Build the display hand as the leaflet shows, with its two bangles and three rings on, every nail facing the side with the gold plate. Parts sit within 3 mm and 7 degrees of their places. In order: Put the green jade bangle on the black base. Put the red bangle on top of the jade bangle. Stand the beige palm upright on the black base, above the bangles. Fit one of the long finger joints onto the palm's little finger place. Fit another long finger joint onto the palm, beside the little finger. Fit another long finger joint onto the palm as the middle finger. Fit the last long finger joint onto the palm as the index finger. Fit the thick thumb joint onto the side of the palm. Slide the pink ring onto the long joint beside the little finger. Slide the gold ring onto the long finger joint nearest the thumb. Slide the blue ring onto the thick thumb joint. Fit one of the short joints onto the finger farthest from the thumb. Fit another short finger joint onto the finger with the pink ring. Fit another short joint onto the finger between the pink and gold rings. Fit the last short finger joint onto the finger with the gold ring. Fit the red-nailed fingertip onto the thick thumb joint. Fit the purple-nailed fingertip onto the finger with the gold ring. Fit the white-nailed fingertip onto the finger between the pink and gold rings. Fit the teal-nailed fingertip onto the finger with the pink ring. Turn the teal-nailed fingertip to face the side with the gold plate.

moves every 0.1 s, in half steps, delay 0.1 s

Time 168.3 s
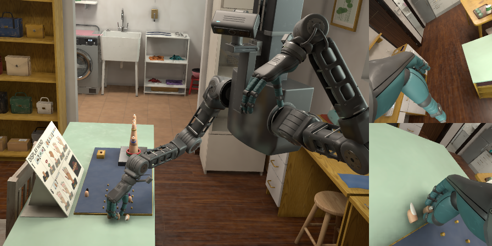C521 R449742606498600499429498430013t515532624i524561625m506560626r490540566e520692697 L559579499501600500589499545096t515512623i521394624m504394625r487393622e630603492

Rt500505498i500498499m500496498r500500499
Rr500500497
R500494500t500504499m500498499
R500482500t500505499m500498499r500500497
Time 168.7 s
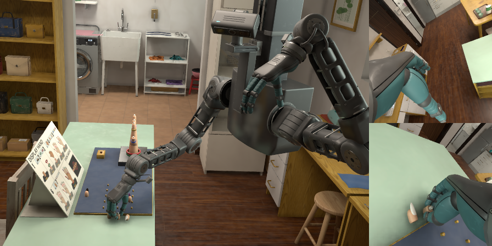C521 R449741606498600499429498430012t515533624i524561625m506559625r490540563e520691697 L559579499501600500589499545096t515512623i521394624m504394625r487393622e630603492

R500464507t500506499i499498500m500497499r500500497
R499446523500504500500
R501434548500508500500t500506498i499497499r500501497
R501426574498510499500t500507498i500496499m499495499
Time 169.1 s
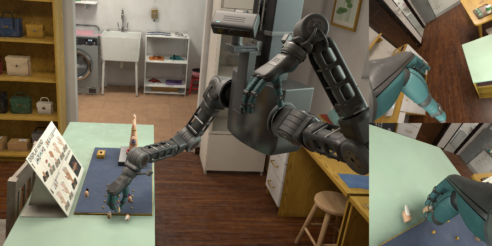C521 R449730611498600499427498432011t515534624i523561625m507559625r490540560e520690702 L559579499501600500589500545096t515512623i521394624m504394625r487393622e630603492

R500426590500512500500r500501497
R499430599501514498500t501509498i500495499m500495498
R500434602501514498500t501510497r500501498
R500438604500516500500m500495498
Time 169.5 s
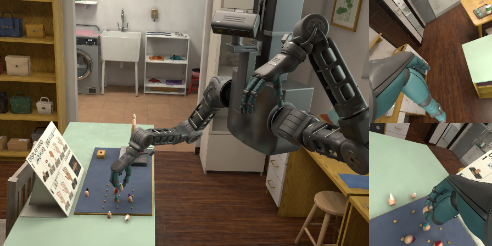C521 R448713634498600499420497441010t516535624i524560625m506558625r490542557e523684718 L559579499500600500589500545096t515512623i521394624m504394625r487393622e630603492

R501442607500518500500t500508498m500496499r500501499
R501444607501518498500t500506498r500501499
R501444607501518498500i499496499r500501500e536466559
R501446607501518498500t500505499i499497499m500497499e544472549
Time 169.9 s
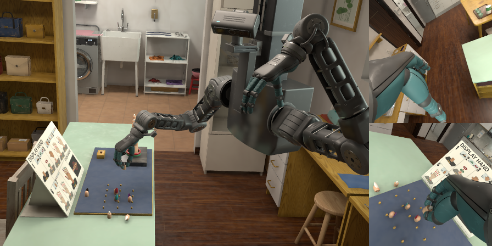C521 R448702655498600498413498451010t515534624i524560625m507558626r490543556e530676733 L559579499500600500589500545096t515512623i521394624m504394625r487393622e630603492

R500450609501518498500t500504499i499498499m500498499r500499502e547476542
R499452610502518501500
R499452610502518501500t500504499r500499502
R501454610501518498500r500500502
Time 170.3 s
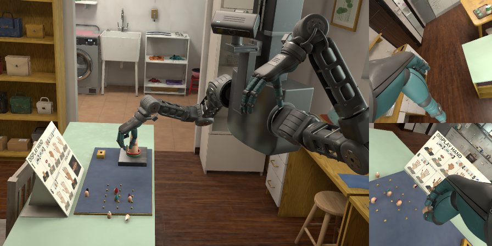C521 R448691679498600499407497463011t515533624i524560625m507558626r490542558e541672740 L559579499500600500589500545096t515512623i521394624m504394625r487393622e630603492

R500456612501518498500t500505499
R499456613500518500500
R499458613502518501500
R501462614503518499500
